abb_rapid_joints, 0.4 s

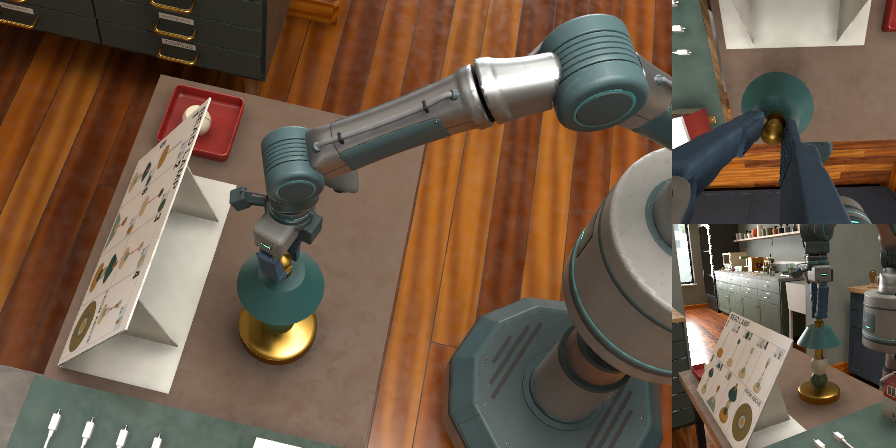R joints -44 47 72 0 61 -141, 516 466 1031, -1 0 -100, 8 -100 0, 26. Torso joints 260. Base. Camera 187 976 2241, 22 -43 -88, -81 -58 8
MoveAbsJ [-43.7,47.4,72.0,0.2,60.9,-141.1], vmax, fine, tool0;
g_MoveTo 25.7;
Set_torso [259.8];
Set_base [0.0,0.0,0.0];

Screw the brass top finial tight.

MoveAbsJ [-44.6,46.9,73.0,0.2,60.6,-89.0], vmax, fine, tool0;
g_MoveTo 20.8;
Set_base [0.0,-0.1,0.0];
